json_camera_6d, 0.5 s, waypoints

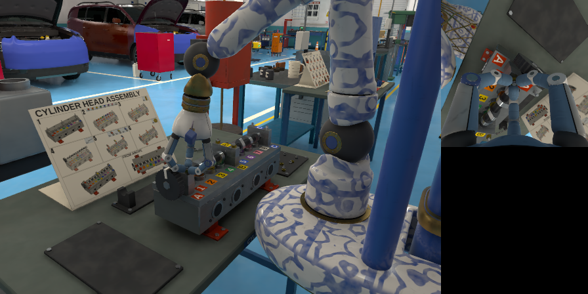R -78 57 747, -16 93 33, -87 -29 40, 8, tips 0 -13 132, 10 6 131, -11 5 131. Base. Camera 507, 2 -93 -37
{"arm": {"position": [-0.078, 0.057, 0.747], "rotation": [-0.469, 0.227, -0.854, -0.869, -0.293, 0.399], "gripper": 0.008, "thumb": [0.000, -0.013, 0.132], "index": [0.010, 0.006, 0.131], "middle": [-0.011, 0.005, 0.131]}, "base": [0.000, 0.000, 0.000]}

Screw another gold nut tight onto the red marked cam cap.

{"arm": {"position": [-0.078, 0.056, 0.747], "rotation": [-0.985, -0.171, -0.014, 0.043, -0.330, 0.943], "gripper": 0.000, "thumb": [0.000, -0.006, 0.127], "index": [0.003, 0.001, 0.126], "middle": [-0.002, 0.000, 0.126]}, "base": [0.000, 0.000, 0.000]}
